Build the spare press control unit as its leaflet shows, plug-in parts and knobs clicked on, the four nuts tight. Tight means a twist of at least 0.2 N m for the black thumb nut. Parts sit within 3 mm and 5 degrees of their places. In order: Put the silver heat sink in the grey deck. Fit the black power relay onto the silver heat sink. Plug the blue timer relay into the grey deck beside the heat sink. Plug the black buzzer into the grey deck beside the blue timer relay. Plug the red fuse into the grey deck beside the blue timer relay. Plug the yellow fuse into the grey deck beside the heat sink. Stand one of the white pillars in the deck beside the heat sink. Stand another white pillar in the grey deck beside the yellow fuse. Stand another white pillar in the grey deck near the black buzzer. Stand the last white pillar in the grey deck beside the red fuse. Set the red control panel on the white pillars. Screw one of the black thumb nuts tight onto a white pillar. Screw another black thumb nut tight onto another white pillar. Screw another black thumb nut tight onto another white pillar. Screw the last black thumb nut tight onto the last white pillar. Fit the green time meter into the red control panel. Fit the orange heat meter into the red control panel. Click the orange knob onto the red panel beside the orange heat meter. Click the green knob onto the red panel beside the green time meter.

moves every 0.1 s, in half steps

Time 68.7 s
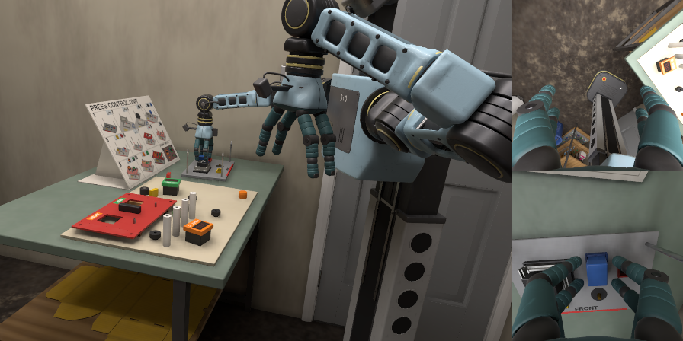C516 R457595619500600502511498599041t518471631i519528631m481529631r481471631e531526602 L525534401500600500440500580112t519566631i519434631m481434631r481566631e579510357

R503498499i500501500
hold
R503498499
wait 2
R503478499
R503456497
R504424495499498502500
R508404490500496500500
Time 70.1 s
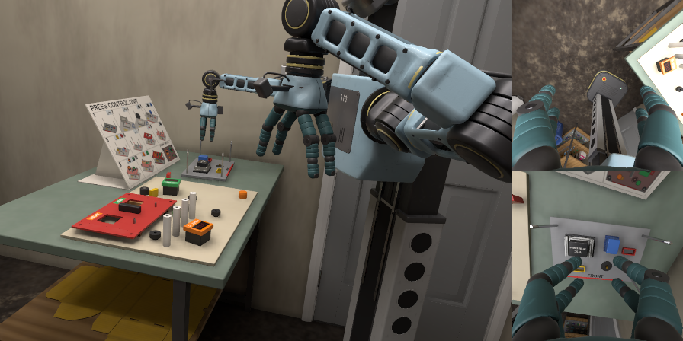C516 R461571609498600503493497600042t518471631i519529631m481529631r481471631e538519606 L525534401500600500440500580112t519566631i519434631m481434631r481566631e579510357

R526516446499474497500
R515518467498484499500
hold
R504504495498498499500
hold
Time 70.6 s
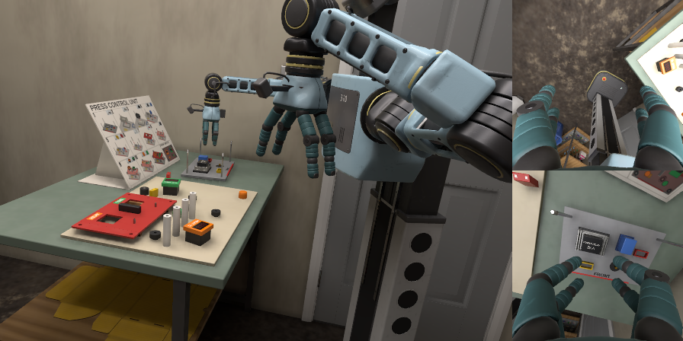C516 R464573602499600502481498598042t518471631i519529631m481529631r481471631e541519607 L525534401500600500440500580112t519566631i519434631m481434631r481566631e579510357

hold
hold
B499499503
B497497514
B494493529
B492489544
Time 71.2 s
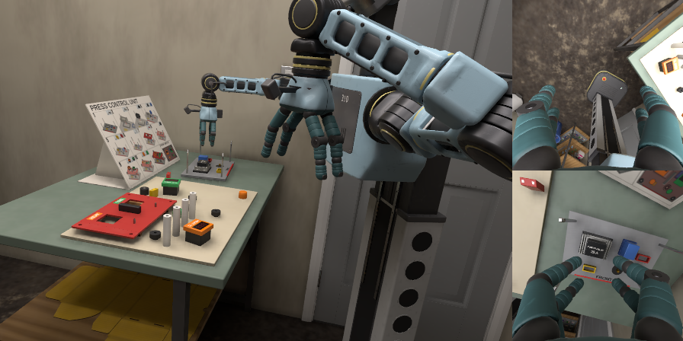C516 R461574598499600502478498597042t518471631i519529631m481529631r481471631e538519607 L529534399500600500437500577112t519566631i519434631m481434631r481566631e585510358

B489486556
B487484566
B486482573
B486481576
B486481575
